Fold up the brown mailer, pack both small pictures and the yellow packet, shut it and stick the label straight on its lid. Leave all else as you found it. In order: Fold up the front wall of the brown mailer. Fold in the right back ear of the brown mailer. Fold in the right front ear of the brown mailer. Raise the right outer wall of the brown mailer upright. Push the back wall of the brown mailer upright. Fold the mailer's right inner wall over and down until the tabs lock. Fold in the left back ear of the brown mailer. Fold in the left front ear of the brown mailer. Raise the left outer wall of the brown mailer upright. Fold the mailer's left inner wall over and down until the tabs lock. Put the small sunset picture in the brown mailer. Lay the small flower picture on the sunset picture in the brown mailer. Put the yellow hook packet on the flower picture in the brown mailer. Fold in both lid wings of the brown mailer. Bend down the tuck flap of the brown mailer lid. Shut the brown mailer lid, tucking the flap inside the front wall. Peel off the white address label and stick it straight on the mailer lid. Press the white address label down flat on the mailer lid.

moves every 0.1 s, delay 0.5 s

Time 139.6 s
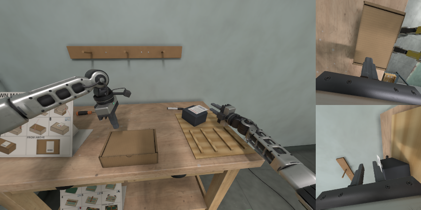C528 R586586401467500595500600500026e598583277 L456580345512599503509502400000e405539288

hold
R500500501
hold
R500500500500500500477
hold
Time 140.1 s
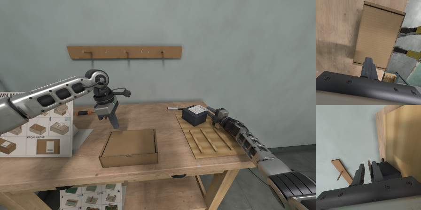C528 R583593408468500595500600500023e588583286 L456580345512599503509502400000e405539288

R500500500
hold
R500497500
R500491500
R501485501
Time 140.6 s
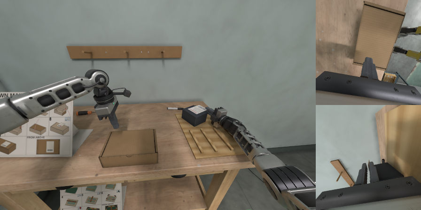C528 R583593409468500595500600500000e586582288 L456580345512599503509502400000e405539288

R502481501
R503479502
R503478502
R491480497500497500500
R469487488500491500500
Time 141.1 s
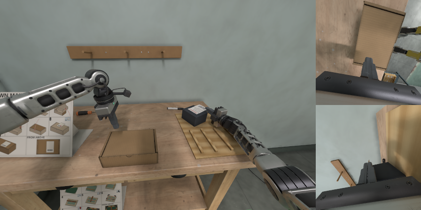C528 R583592409467500595500600500000e587582287 L456580345512599503509502400000e405539288

R454492481500487500500
R449493479500485500500
R448493478500485500500
R449494477500485500500
R450495476500485500500
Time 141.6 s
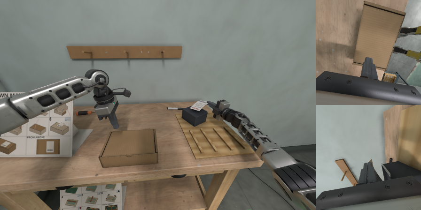C528 R582581410466500594500600500000e593578286 L456580345512599503509502400000e405539288

R450496476500485500500
R450497476500485500500
R450498475500485500500
R451499474500484500500e491506502
R451500473500484500500e488507503
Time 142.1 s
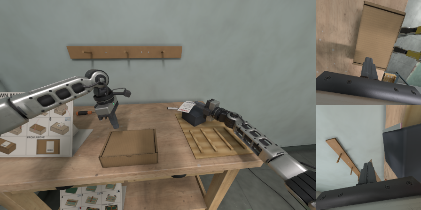C528 R556577399443500582500600500000e597580282 L456580345512599503509502400000e405539288

R452502472500485500500
R453503472500485500500
R453505471500484500500
R453506471500484500500
R454507470500484500500
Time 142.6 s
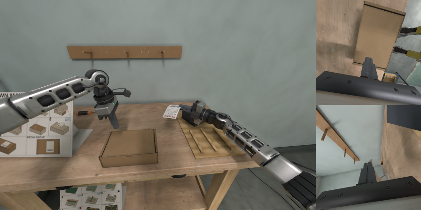C528 R530576386423500564500600500000e595582282 L456580345512599503509502400000e405539288

R455507470500485500500
R456509470500485500500
R456510469500484500500
R466508476500487500500
R484503488
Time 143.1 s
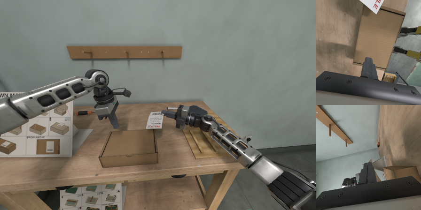C528 R504578370408500539500600500000e587585285 L456580345512599503509502400000e405539288

hold
R501500500
hold
R500505500 L508503495
R500512500 L523507485
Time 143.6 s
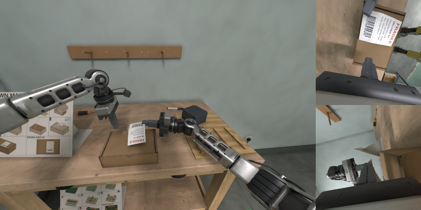C528 R481582355401500513500600500000e576587288 L456580345512599503509502400000e405539288

R501517500 L534511477e504501503
R501518500e498504498 L537512475e507502505
R501514500e496505496 L534515477
R501507501 L528521480
L518524487
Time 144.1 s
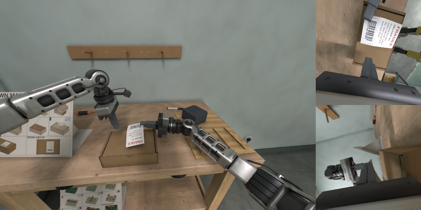C528 R481583354401500512500600500000e576587288 L457581345513599503509502400000e405539288

L509521494
L502517499
L499515500
R500500500500500500510 L499510500
L500505500
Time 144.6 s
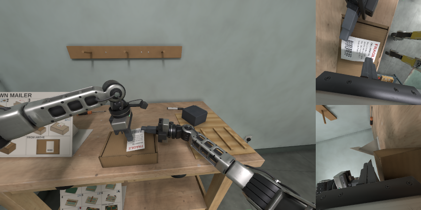C528 R481590354401500512500600500000e573590286 L474588333512599503509502400000e409542290

hold
hold
R506500499
R517498498
R530492497500500500514 L500499500
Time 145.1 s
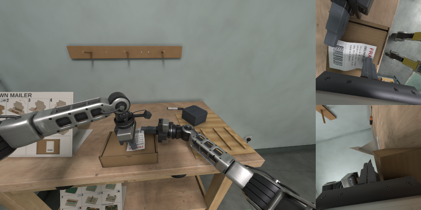C528 R481590354401500512500600500005e574590286 L477597331513599503509502400000e409546290

R538483496 L500493500
R538473495500500500540 L499490511500500500518
R533465495500500500536 L497493531
R523469497 L497502535
R510484499 L498510519
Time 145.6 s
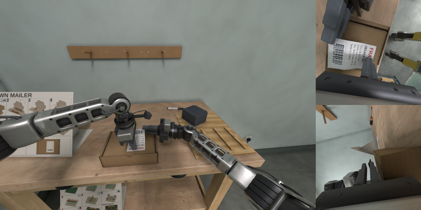C528 R484590354401500512500600500010e576590285 L477597331513599503509502400000e409546290

L499511505
L500506500
L500501500
L500495500
L500491500500500500540
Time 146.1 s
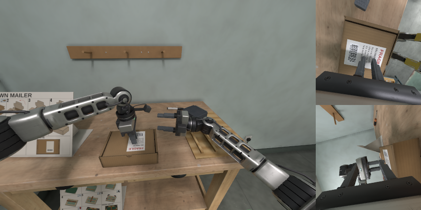C528 R502576352401500513500600500060e591585282 L476595341513599502509501400018e414545293

L500493500500500500540
L500498500500500500536
hold
hold
hold
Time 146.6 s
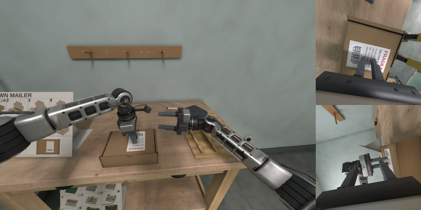C528 R502575351401500512500600500060e591584282 L476596342512599503509501400018e414546293

L500504500
L500510500
L500511500
L500506500
hold
hold
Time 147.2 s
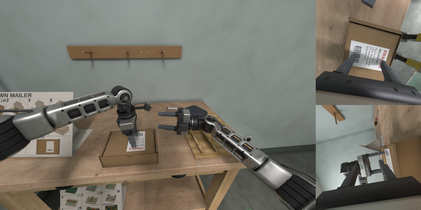C528 R502575351401500512500600500060e591584282 L476594342512599503509502400075e415545293

hold
hold
R500500502
hold
hold
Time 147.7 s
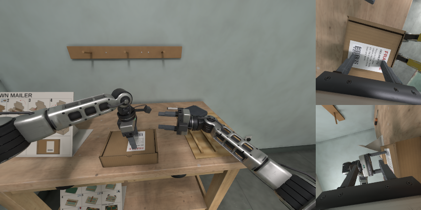C528 R502575351401500512500600500060e591584282 L476597342512599504509503400074e414546293

hold
R511495499500500500510 L495487498
R522489498500500500520 L489471495498501500503
R527485497 L477465490
R525486496 L467472484
R515491498 L460476483
L460476483
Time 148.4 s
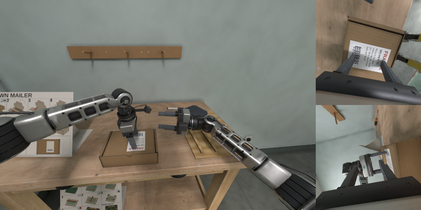C528 R502575352401500512500600500063e591584282 L476597342512599504509503400075e414546293

L461477483
L461477483500500500503
R500500500 L461477483
L463479484
L477487490
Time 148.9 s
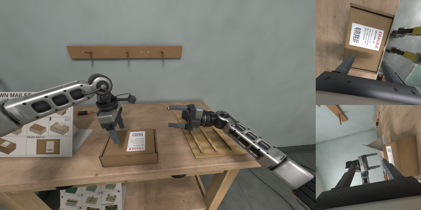C528 R513569350401500512500600500080e599581279 L460581335512599503508502400077e403540287

hold
L500500500
hold
hold
hold
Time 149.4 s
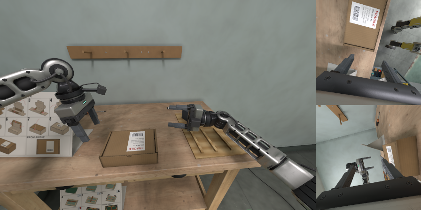C528 R513569350401500512500600500080e599581279 L440569327513599503508502400080e389536274

hold
R500500499
hold
hold
hold
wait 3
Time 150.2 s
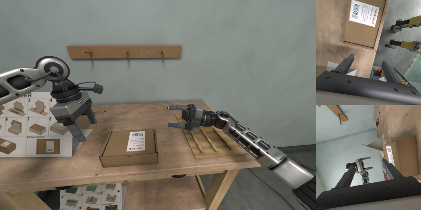C528 R513569350401500512500600500080e599581279 L440569326512599503508502400080e388536272

hold
hold
hold
hold
hold
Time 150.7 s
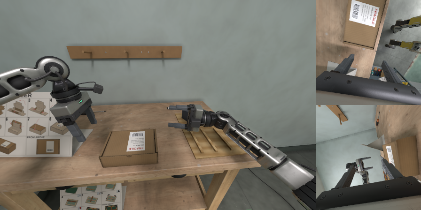C528 R513569350401500512500600500080e599581279 L440569326512599503508502400080e388536272

hold
hold
hold
hold
hold
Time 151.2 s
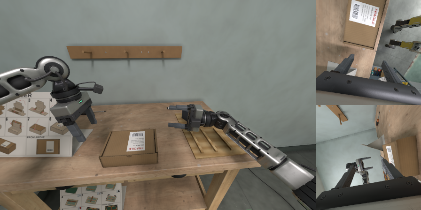C528 R513569350401500512500600500080e599581279 L440569326512599503508502400080e388536272

done
